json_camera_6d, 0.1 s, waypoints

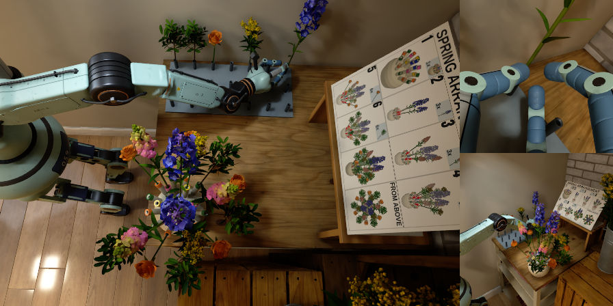R 180 -300 1020, 77 -52 37, 62 76 -21, 18, tips 0 -16 146, 15 9 147, -15 9 147. Base. Camera 955, 4 -32 -95
{"arm": {"position": [0.180, -0.300, 1.020], "rotation": [0.172, -0.391, -0.904, 0.619, 0.757, -0.209], "gripper": 0.018, "thumb": [0.000, -0.016, 0.146], "index": [0.015, 0.009, 0.147], "middle": [-0.015, 0.009, 0.147]}, "base": [0.000, 0.000, 0.000]}

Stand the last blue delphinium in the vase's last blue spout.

{"arm": {"position": [0.188, -0.306, 1.023], "rotation": [0.165, -0.390, -0.906, 0.603, 0.767, -0.220], "gripper": 0.017, "thumb": [0.000, -0.016, 0.146], "index": [0.015, 0.009, 0.147], "middle": [-0.015, 0.009, 0.147]}, "base": [0.000, 0.001, 0.000]}
